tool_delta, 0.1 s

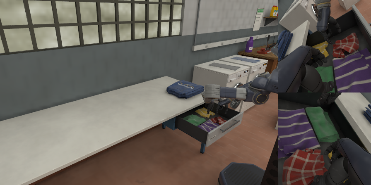R 779 885 1571, -2 100 -9, -99 -1 14, 40, tips 15 9 124, 15 85 126, 6 44 74, -10 40 67, -21 39 60. L 620 808 1463, 3 100 4, -57 6 -82, 52, tips 15 -13 124, 21 -80 125, 4 -80 125, -13 -81 122, -28 -82 110. Base. Camera 1611, 0 40 92, 100 0 0

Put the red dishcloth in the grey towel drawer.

R497500527500500500501t500499500i500500500m501500500r500500500l500500500 L499505500500500499501t500500500i500500500m500500500r500500500l500500500 B500500500
